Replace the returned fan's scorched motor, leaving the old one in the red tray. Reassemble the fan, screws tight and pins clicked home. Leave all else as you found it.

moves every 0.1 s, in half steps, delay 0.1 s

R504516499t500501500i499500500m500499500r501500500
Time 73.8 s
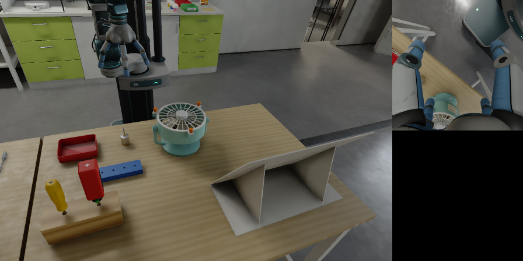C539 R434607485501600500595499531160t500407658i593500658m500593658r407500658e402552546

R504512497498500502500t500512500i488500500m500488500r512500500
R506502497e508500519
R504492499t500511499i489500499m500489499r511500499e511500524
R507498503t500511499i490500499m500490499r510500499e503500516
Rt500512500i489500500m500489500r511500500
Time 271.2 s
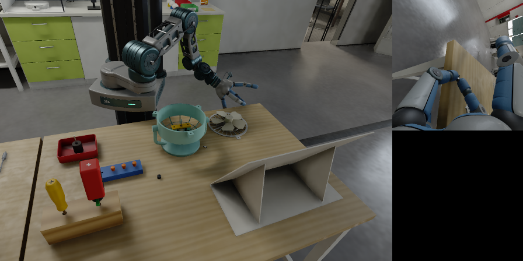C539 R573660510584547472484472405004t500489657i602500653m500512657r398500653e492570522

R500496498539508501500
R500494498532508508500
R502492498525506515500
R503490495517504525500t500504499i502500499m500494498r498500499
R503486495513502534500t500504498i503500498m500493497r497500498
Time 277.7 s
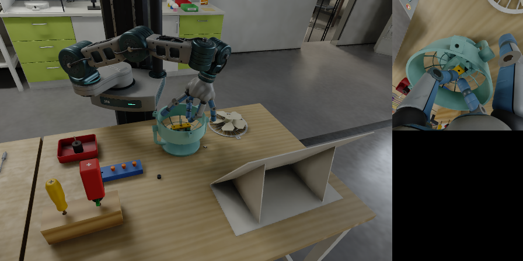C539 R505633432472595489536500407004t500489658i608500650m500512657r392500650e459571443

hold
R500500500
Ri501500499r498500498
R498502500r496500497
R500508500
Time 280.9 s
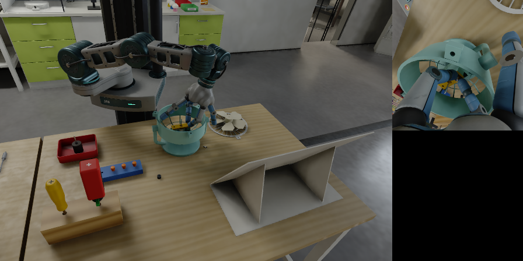C539 R505638433472595489536500407009t500486658i611500648m500514657r388500648e460575442

Rm500502500
Ri504500497m500500499r496500497
Rt500499500i508500494m500499500r492500494
Ri509500493r491500493
Ri508500494r492500494
Ri506500495r495500495
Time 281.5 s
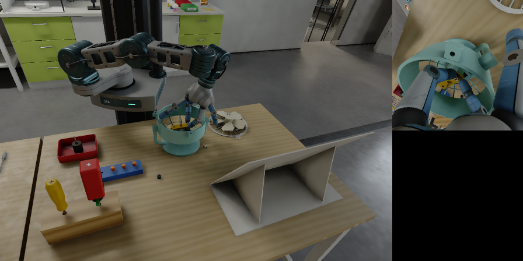C539 R505638433472595489536500407014t500484658i618500643m500516657r382500643e460575442

hold
Rr498500498
Rm500501500
R498490500
R498472500
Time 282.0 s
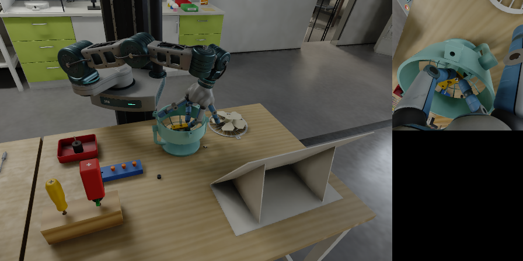C539 R505638433472595489536500407014t500483658i624500638m500516658r376500639e460575442

R500452500
R500436500
R514436499500504498500
R536448495501510494500
R564468492504518489500
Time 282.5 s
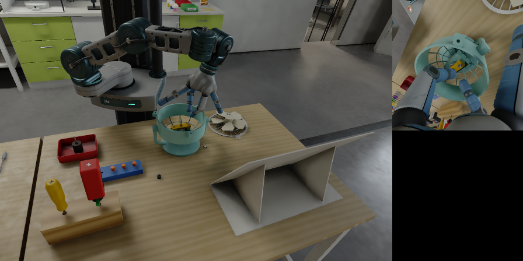C539 R507624432473596490534499406014t500483658i624500638m500517658r376500638e459564443

R584484490503526483500
R596494489502530479500
R600496489504530477500
R587498489502526479500
R566498491501520484500
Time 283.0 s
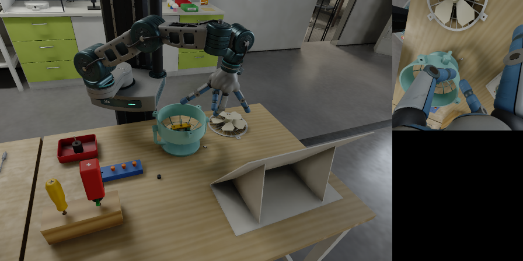C539 R530621430487599499510500400014t500483658i624500638m500517658r376500638e470561440

R540498496500512490500
R518498498499506494500
hold
hold
hold
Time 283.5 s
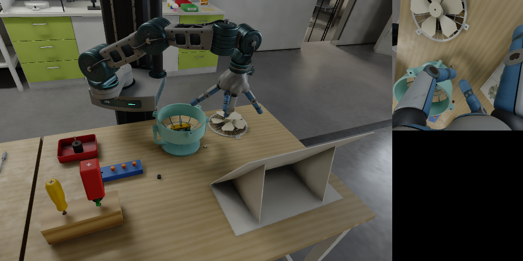C539 R538620429493600499502500400014t500483658i624500638m500517658r376500638e474562440

R527504495500500490500
R557508489502500479500
R582512484502500471500e531546480
R594516481500500467500e537560480
R580534484500500469500
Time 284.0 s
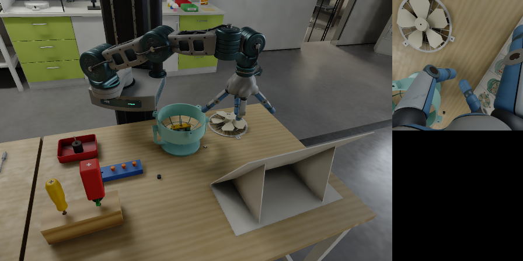C539 R551622427508600500502500400014t500483658i624500638m500517658r376500638e478567437

R553556490499500476500
R518574497499500486500e486594501
R494586501501500494500e469584508
R482582503
R478572502e464556515
